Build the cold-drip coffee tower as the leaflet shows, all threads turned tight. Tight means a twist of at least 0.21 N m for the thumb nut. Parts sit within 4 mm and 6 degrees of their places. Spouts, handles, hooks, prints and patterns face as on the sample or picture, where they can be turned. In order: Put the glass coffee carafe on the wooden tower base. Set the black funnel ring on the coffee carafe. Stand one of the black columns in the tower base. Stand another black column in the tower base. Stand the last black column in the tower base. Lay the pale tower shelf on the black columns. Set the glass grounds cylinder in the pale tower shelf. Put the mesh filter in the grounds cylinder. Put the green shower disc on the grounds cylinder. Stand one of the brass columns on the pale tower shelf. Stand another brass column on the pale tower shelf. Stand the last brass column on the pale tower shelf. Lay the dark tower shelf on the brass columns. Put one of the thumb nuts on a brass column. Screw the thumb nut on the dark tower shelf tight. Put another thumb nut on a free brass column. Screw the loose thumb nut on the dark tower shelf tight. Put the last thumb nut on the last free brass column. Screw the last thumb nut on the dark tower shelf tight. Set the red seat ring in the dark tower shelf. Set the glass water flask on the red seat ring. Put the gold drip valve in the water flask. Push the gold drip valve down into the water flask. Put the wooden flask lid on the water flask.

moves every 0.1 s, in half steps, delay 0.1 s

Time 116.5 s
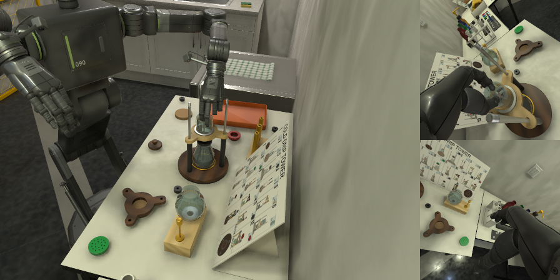C537 R417598395500600500588500453096t515488623i521606624m504606625r487606622l472604602e329589391 L505643468501600498517502599025t522461624i523432624m504412626r490460566l479461560e510594570

Rm502500500r502437471l505448498 Li500497501
Ri502500500m502500500r502447450l507438471 Lt500505500i502497500
Rr502474452l505459452
Rr501496473l502487464
Rl500500483
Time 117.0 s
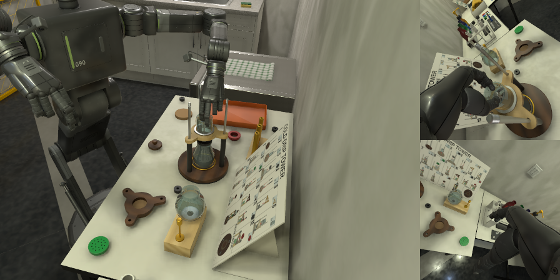C537 R417598395500600500588500453096t515488623i524605624m506606625r490540572l479537570e329589391 L505643468501600498516502599026t522462623i524433624m504412626r490460566l479461560e510594570

Rr500500497
R500506500t500505501i500492501m500494500l501501497 L499490502
R501522496t500511501i500487501m500489500r500500499 L499474502
R505544491t500508501i500493500m500488500 L500446500t501503501i499501501
R507568486500498500500t500506500i500496500m500495500l500500499 L500418500
